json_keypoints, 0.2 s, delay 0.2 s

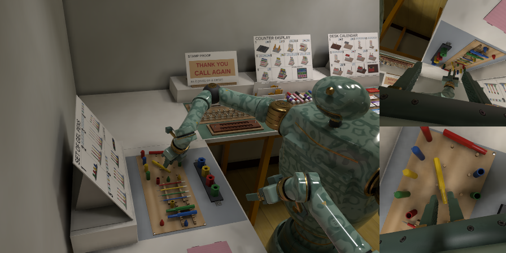R 499 -438 49, 14 -40 -91, -94 -34 0, 20. L 385 -7 197, -2 -71 -71, 100 -2 0, 80. Base. Camera 990 510 901, -45 -72 -53, -87 50 5
{"right": {"points": [482.2, -389.8, 158.1, 517.8, -430.9, 49.2, 480.0, -444.5, 49.4]}, "left": {"points": [387.4, 78.0, 282.0, 435.3, -7.9, 197.0, 335.3, -5.8, 197.4]}, "base": [0.0, 0.0, 0.000]}

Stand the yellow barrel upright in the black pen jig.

{"right": {"points": [482.3, -389.5, 125.2, 518.5, -431.1, 16.8, 480.6, -444.4, 16.7]}, "left": {"points": [387.5, 77.9, 281.9, 435.4, -7.9, 196.8, 335.5, -5.9, 197.2]}, "base": [0.1, -0.1, 0.000]}
